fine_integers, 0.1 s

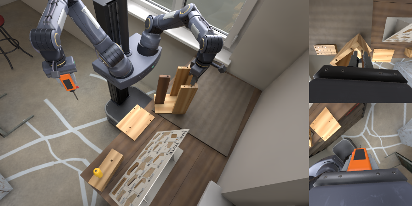R 102 -501 353, 0 0 -100, -50 -86 0, 42. L 530 -96 338, 0 0 -100, -4 -100 0, 18. Base. Camera 653 -681 970, -26 47 -84, 79 60 9
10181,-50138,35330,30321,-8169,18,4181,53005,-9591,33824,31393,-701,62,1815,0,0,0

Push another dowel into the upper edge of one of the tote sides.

10194,-50067,35455,30318,-8167,34,3211,52980,-8757,33359,31388,-704,40,1815,3,3,-2
